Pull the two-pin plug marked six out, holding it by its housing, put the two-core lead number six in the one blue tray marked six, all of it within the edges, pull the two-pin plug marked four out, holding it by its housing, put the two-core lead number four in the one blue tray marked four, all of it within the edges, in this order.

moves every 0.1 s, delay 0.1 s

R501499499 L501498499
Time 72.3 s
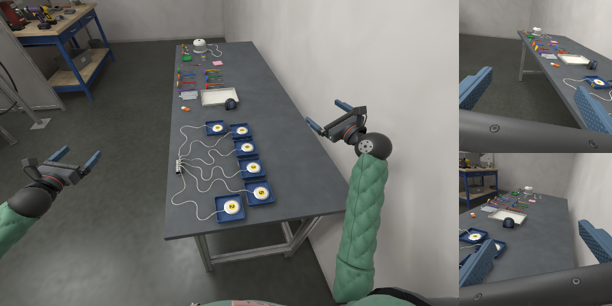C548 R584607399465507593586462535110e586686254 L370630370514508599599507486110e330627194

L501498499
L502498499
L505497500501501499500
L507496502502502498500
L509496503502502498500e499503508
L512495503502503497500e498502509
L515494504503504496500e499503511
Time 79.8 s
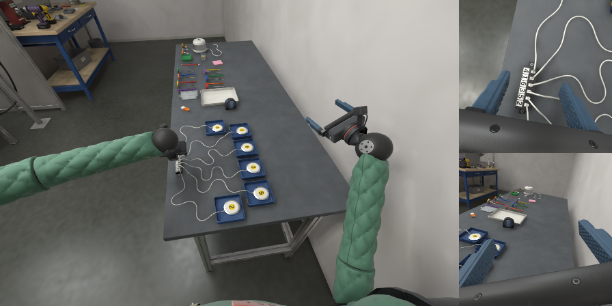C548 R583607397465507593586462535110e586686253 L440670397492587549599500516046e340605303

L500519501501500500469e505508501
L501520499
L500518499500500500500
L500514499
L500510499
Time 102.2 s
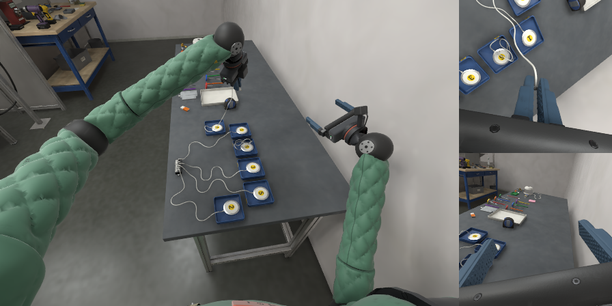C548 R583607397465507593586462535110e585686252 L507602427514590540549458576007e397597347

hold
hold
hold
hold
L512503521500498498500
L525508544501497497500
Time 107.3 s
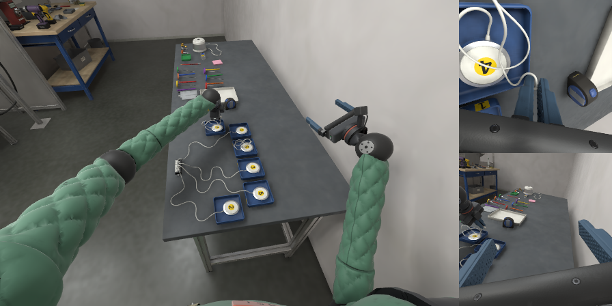C548 R583607396465507593586462535110e584686252 L475676474508586551502449586007e405622337

L481508472497499501500
L495505481
L499502493
R500499499
hold
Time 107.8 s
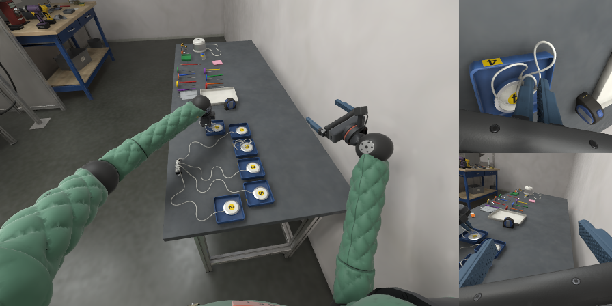C548 R583607397465507593586462535110e585686252 L471679467507587548501451587007e398626333

L499497498
hold
R499498499 L499498498500500500510
L499498499500500500507
hold
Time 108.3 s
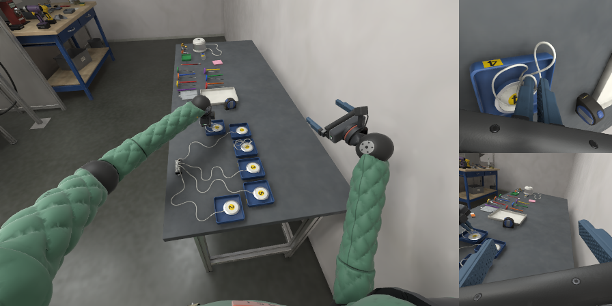C548 R583607397465507593586462535110e585686252 L471679466507587548501451587007e398626333

hold
L499493497500500500506
L499483495
L498472492501503501510
L497465490501508504500
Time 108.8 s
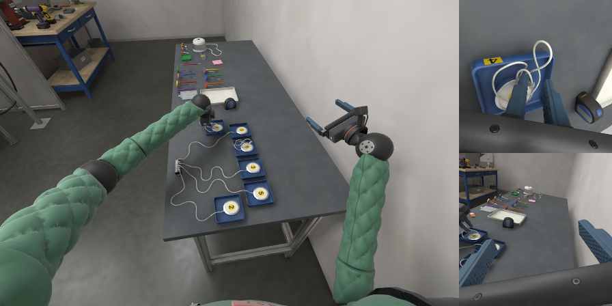C548 R583607397465507593586462535110e585686252 L471673465507587549503451587030e396624333

R499498498 L493463486501515508540
L489463482501522511500
L481466477501526513540
L474470473501527514535
L477479476500521511500
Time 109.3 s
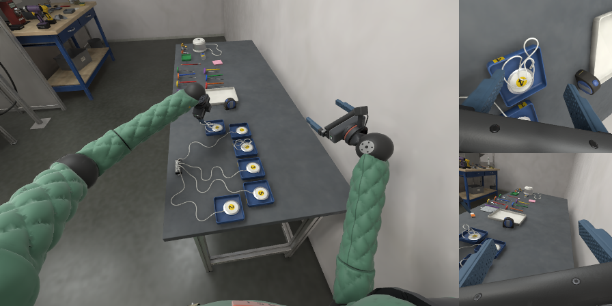C548 R583607397465507593586462535110e585686252 L464656455508588548544454577105e379614331

L487490487500511505500
hold
L500500500
hold
hold
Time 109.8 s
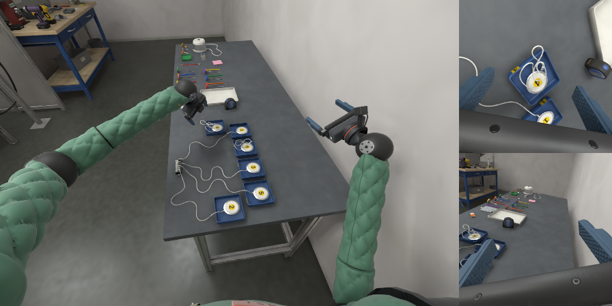C548 R583607397465507593586462535110e585686252 L461654453508588547553456573105e375612330

hold
L499497498
hold
hold
L500498499
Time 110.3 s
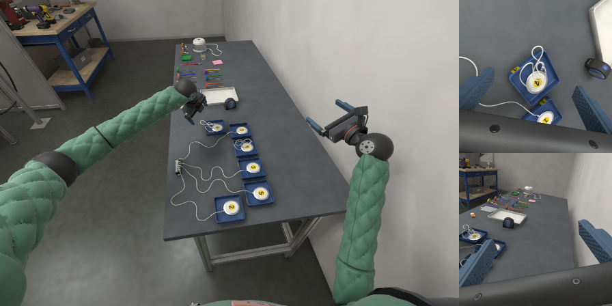C548 R583607397465507593586462535110e585686252 L461653452508588547553456573105e375612330

hold
L499500500500501500467
L496512507499505503500e510498507
L492526516497509506460e517496512
L492536522496513508460
L494541523497513508460
L498539519498509505500
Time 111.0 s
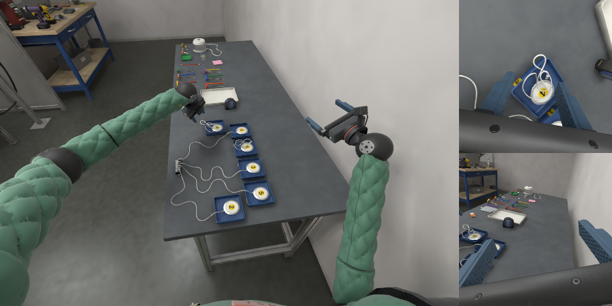C548 R583607397465507593586462535110e585686252 L458667461507591541568466565026e382611334

L501534514
L502525510
L501517506
L500508503
L499502500501500500475
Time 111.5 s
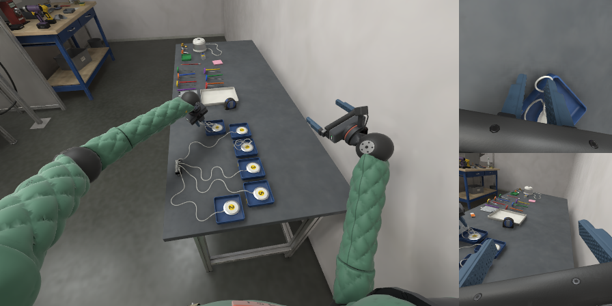C548 R583607397465507593586462535110e585686252 L458680466507592540571468563026e390615336

hold
hold
hold
L500497499
L501492499500498499500
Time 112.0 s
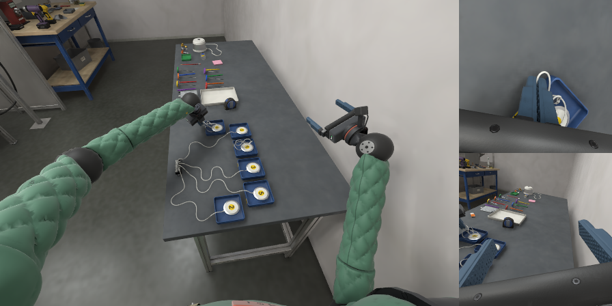C548 R583607397465507593586462535110e585686252 L458680466507591540571467562001e390615336

L502486499500494497500
L506486498499487494500
L510491498499481490500
L514496498499475487500
L516499499499470485500
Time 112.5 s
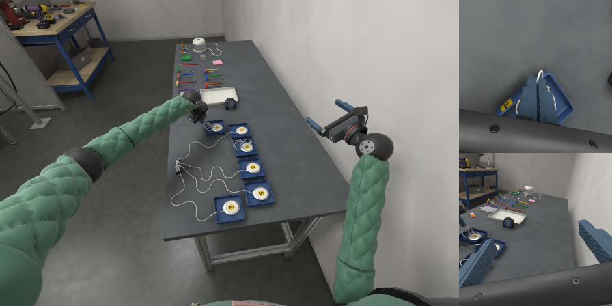C548 R583607397465507593586462535110e585686252 L461676466508591541552461576001e392617336

L517502500498470485500
L514504501499474487500
L510507500499481491500
L505510499500489495500
L502509499500495497500
